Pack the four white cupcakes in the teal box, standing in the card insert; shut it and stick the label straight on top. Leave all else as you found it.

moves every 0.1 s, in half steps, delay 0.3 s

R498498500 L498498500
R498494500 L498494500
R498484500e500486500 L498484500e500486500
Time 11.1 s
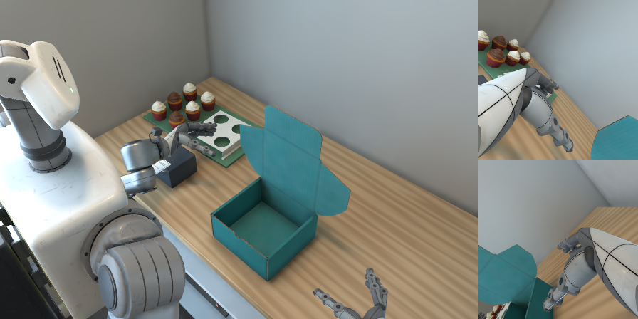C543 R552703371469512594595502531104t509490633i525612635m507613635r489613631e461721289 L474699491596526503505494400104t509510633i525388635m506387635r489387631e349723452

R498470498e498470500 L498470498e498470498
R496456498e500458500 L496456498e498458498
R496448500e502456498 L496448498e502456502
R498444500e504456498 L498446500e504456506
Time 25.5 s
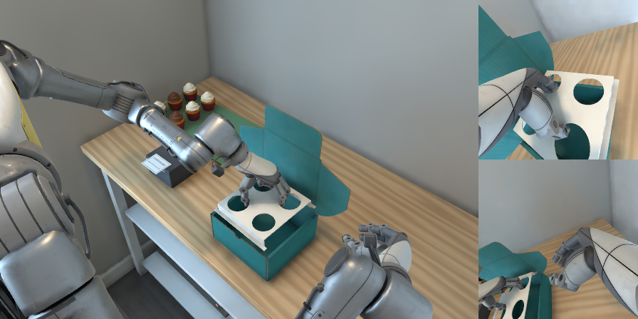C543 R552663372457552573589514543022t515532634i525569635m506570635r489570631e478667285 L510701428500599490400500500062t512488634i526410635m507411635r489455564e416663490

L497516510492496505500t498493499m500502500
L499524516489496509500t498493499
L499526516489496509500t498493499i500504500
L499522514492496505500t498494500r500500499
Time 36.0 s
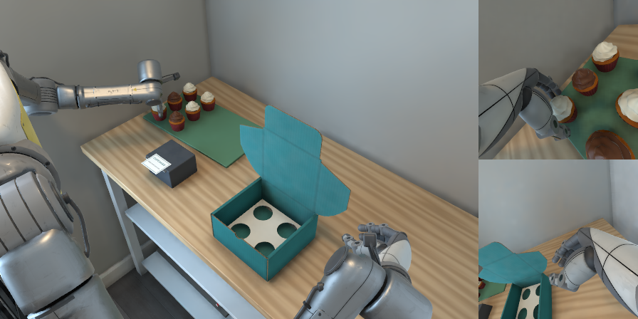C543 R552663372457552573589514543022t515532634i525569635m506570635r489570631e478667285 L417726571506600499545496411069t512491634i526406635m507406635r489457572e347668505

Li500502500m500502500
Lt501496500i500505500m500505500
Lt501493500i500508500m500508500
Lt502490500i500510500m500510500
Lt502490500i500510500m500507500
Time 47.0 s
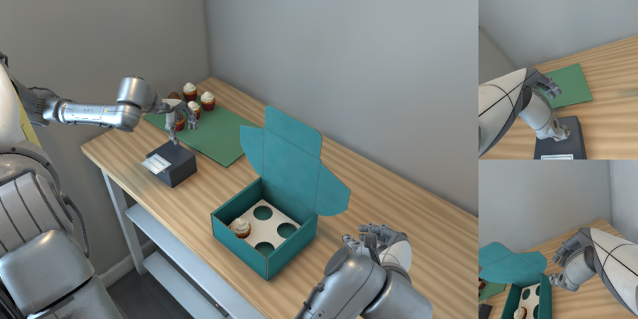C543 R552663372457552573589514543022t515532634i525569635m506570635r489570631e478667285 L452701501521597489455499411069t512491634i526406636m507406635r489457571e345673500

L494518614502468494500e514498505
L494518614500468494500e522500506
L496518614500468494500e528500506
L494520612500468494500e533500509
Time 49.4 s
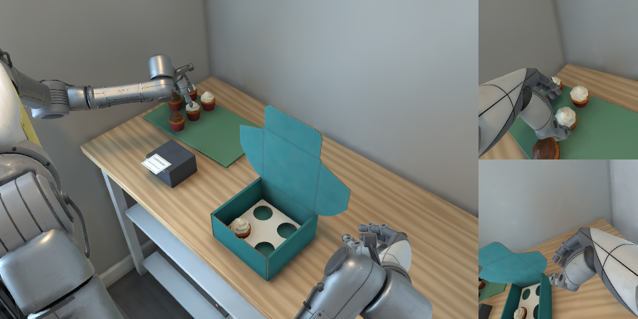C543 R552663372457552573589514543022t515532634i525569635m506570635r489570631e478667285 L449714569533594507520500402069t512491634i526406636m507406635r489457571e355670504

L498540498
L498530500
L498522498e506502498
L498510498
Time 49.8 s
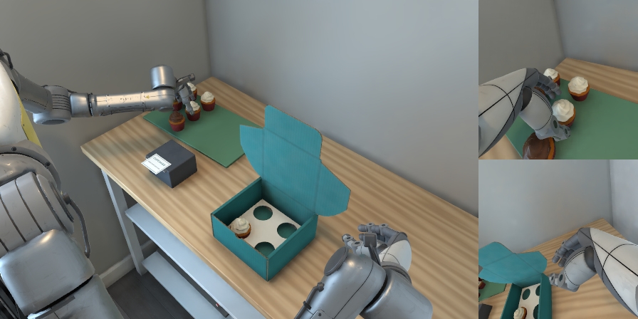C543 R552663372457552573589514543022t515532634i525569635m506570635r489570631e478667285 L449723569533594506520500402069t512491634i526406636m507406635r489457571e357673501

hold
hold
Lt501497500i500502500m500504500
Lt501493500i500506500m500507500
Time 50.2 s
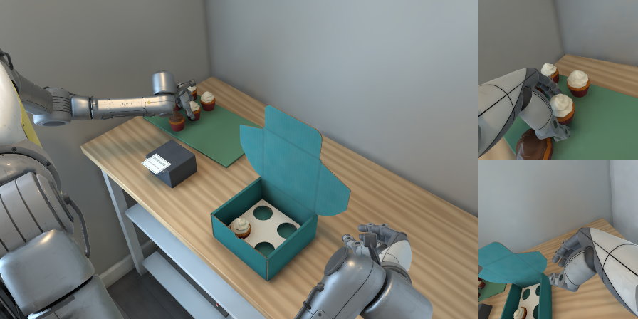C543 R552663372457552573589514543022t515532634i525569635m506570635r489570631e478667285 L449727569533594507520500402069t512491634i526406636m507406635r489457571e357674500

Lt502491500i500509500m500510500
Lt502490500i500510500m500510500
Lt501492500i500505500m500505500
Lt500500499i499501500m500501500
Lt500495499i499502499m499502499r500499498
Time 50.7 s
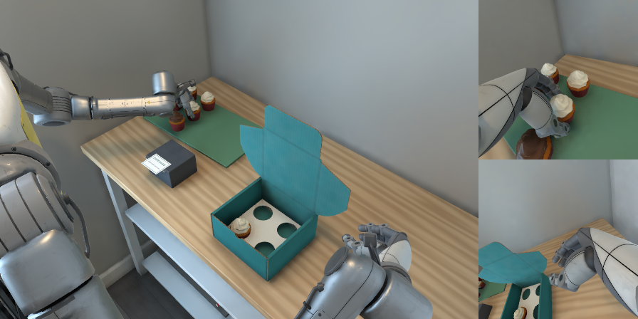C543 R552663372457552573589514543022t515532634i525569635m506570635r489570631e478667285 L449727569533594507520500402054t513484634i526413636m507414636r489457571e357674500

Lt500496499r500500497
Lt500494500i500503500m500504499r500500497
Lt500494500i500503500r500500497
Lt500494500r500500497
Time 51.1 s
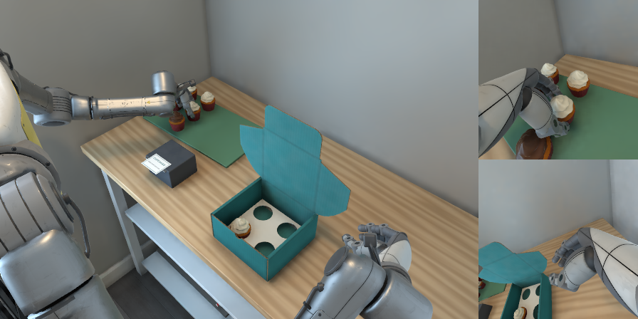C543 R552663372457552573589514543022t515532634i525569635m506570635r489570631e478667285 L449727569533594507520500402052t513483634i525415635m507416635r489456570e357674500

Lt500494500i500503500r500499497
Lt500495500
L498492500500502500500t500495499r500499498
L498482500500504500500t499495499
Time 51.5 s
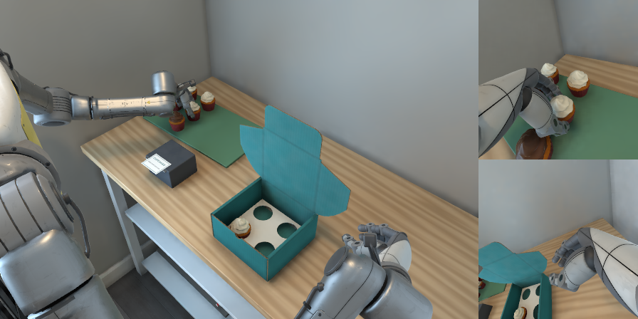C543 R552663372457552573589514543022t515532634i525569635m506570635r489570631e478667285 L449727569533594507520500402050t513482634i526416635m507417635r489456566e357674500

L498462494500510500500t500494499i500504499m500504499
L501440482500518498500t499494499
L505430462500526498500t499494500
L509434432500532500500t499494499i500502500e461476517
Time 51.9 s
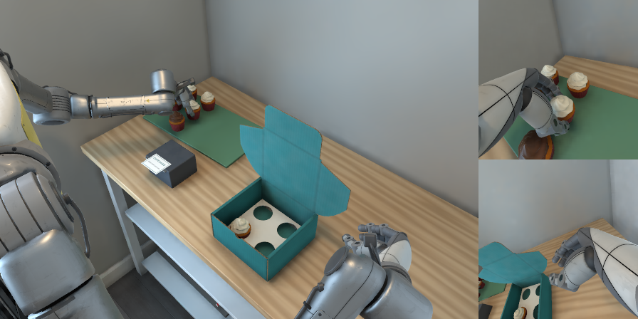C543 R552663372457552573589514543022t515532634i525569635m506570635r489570631e478667285 L449725569533594506518500402048t513482634i526417636m507417635r489455564e357674501

L515448409500536500500t499494499e463482509
L518466395500534500500t499494499e472494500
L520480389498532500500t499495500e482502493
L520484389498530500500t499495500e488506493
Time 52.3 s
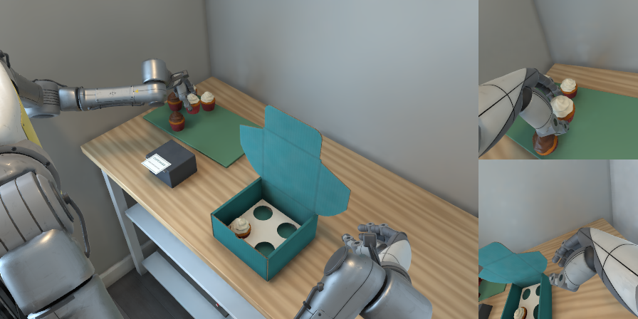C543 R552662372457552573589514543022t515532634i525569635m506570635r489570631e478667285 L450713561534594501502500400047t513482634i526418635m507418635r489455563e349670504

L520484387498530500500t499495499e492506493
L520484387498530500500t499494499i500503500m500504500e498506494
L520482387498532500500t499494499
L520484387498532500500t499494499
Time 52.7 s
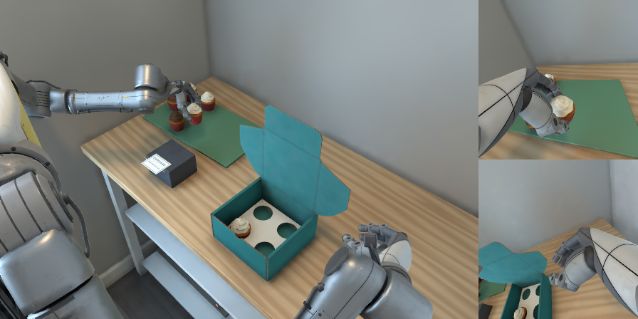C543 R552663372457552573589514543022t515532634i525569635m506570635r489570631e478667285 L455707536533594493476501403047t513481634i526418635m507418635r489455563e344669503

L520484387498530500500t499494499
L520484387498530500500t499494499e520510496
L522484389498532500500t498494499e526508498
L524484389500532500500t498494499e534510497
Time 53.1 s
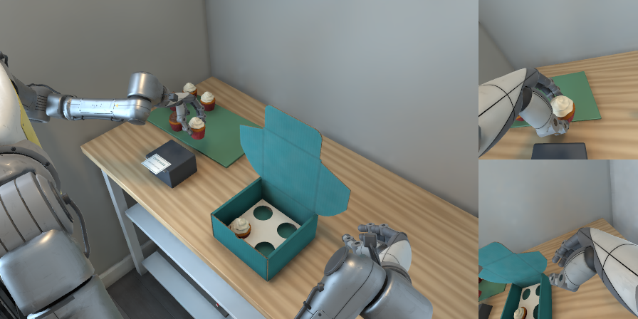C543 R552663372457552573589514543022t515532634i525569635m506570635r489570631e478667285 L460704512531594485455501411046t513481634i526418636m507419635r489455563e344671501

L528486390498530500500t498494499e545514493
L532488390498530500500t498495499e553514492
L538490393498532500500t498495499
L544490395498532500500t498495499
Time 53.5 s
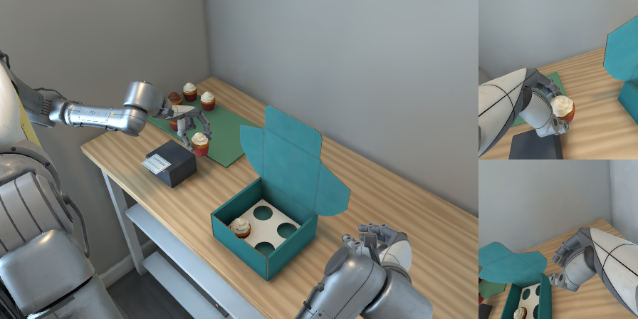C543 R552663372457552573589514543022t515532634i525569635m506570635r489570631e478667285 L465701489527594479437501422045t514480634i526419636m507419635r489455563e349674500

L548494397498532500500t498494499
L550496397498532500500t498494499e579508486
L553498402500532500500t498494499e583504486
L559500404500532498500t498495499e586500480
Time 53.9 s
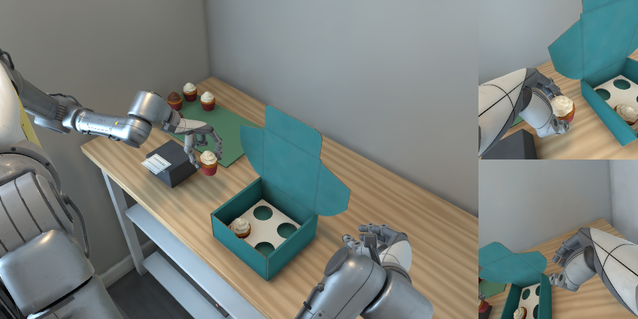C543 R552663372457552573589514543022t515532634i525569635m506570635r489570631e478667285 L473699466521594473421500438045t514481634i526419636m507419635r489455563e361677497

L563502406498530498500t498495499e588498476
L567502409498530500500t498495499
L571504413498530500500t498495499
L573506415498530498500t497495499
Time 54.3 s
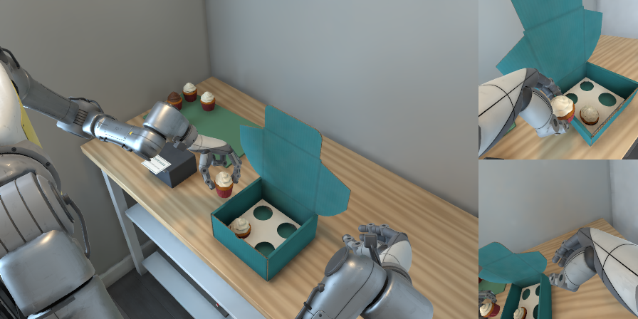C543 R552663372457552573589514543022t515532634i525569635m506570635r489570631e478667285 L485700445514594470409500458045t514480634i526419636m507419635r489455563e379679493

L568508421498528498500t497495499
L561506430498524498500t497495500
L548502447500518498500t497494500e562478479
L531500466500512500500t497494499
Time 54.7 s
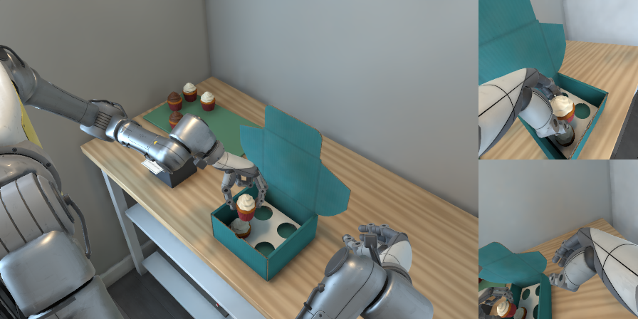C543 R552663372457552573589514543022t515532634i525569635m506570635r489570631e478667285 L500701426507594467402500479045t514481633i526419636m507419635r489455563e398677487

L515500485t497493499i500503499
L504498496498502498500t497494499
L498498500t497494499i500503500m499504499
L496498502t497494499i500502500
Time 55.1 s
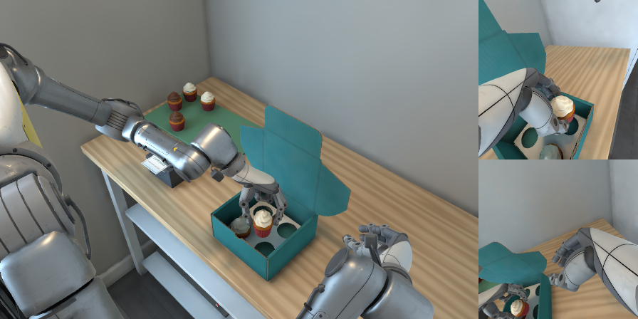C543 R552663372457552573589514543022t515532634i525569635m506570635r489570631e478667285 L510702416502594467400499491045t514480634i526419636m507419635r489455563e411673482

Lt497494499
Lt497494499m500503499
Lt497494499
Lt497494499
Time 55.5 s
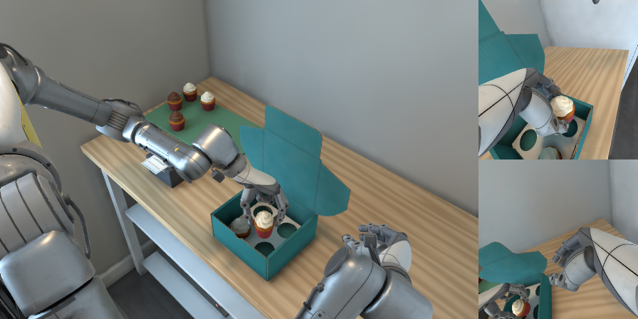C543 R552663372457552573589514543022t515532634i525569635m506570635r489570631e478667285 L510702415503594466400500492045t514480634i526419635m507420635r489455563e411673481

L496498504t497494499
Lt497494499
Lt497494499
Lt497494499
Lt497494499
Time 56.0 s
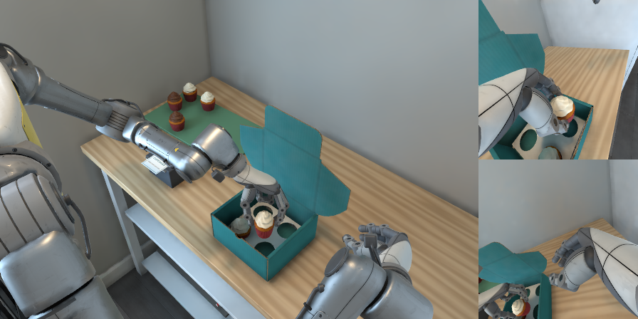C543 R552663372457552573589514543022t515532634i525569635m506570635r489570631e478667285 L510702416503594466400500492045t514480634i526419635m507420635r489455563e411673481

L498508500t497494499
L498524500t497494499
L496546500t497494499
L496564500t497494499
L496574500t497494499
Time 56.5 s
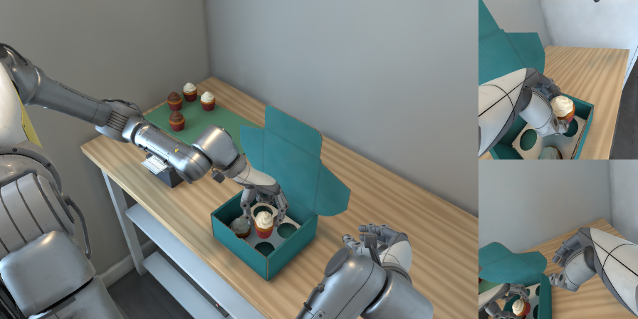C543 R552663372457552573589514543022t515532634i525569635m506570635r489570631e478667285 L510704416503594466400500492045t514480634i526419635m507420635r489455563e411673481

L498572502t497494499
L498558500t497494499
L496544500t497494499
L496530502t497494499
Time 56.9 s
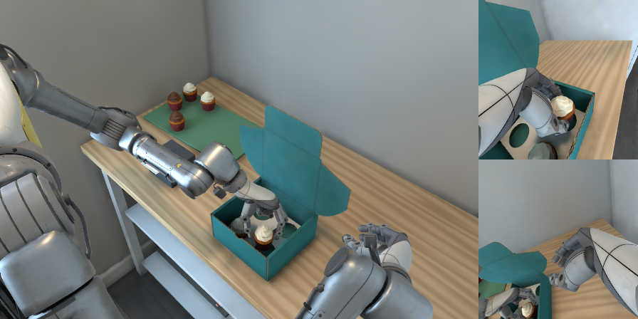C543 R552663372457552573589514543022t515532634i525569635m506570635r489570631e478667285 L510718416503594466400500492045t514480634i526419635m507420635r489455563e407677478

L496522502t498495500m500502500
L498512500t499498500i500501500m500501500
L498502500t500501500i500499500m500499500
hold
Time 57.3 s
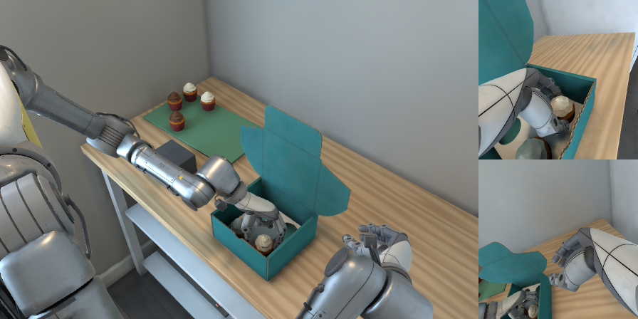C543 R552663372457552573589514543022t515532634i525569635m506570635r489570631e478667285 L510727416503594466400500492045t514480634i526419635m507420635r489455563e405680475

Lt500501500i500499500m500499500
Li500499500m500499500
Lt500503500i500497500m500497500
Lt499506500i500493500m500493500r500501502
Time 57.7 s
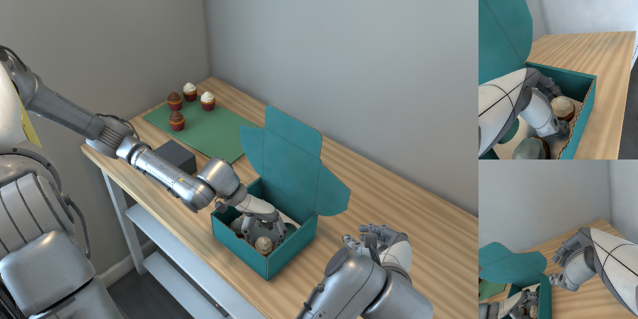C543 R552663372457552573589514543022t515532634i525569635m506570635r489570631e478667285 L510728416503594466400500492048t513482634i526418635m507418635r489455563e405681474

Lt499507500i500492500m500492500r500501505
Lt499504500i499495500r500501506
Lr500500505
Lr500500503
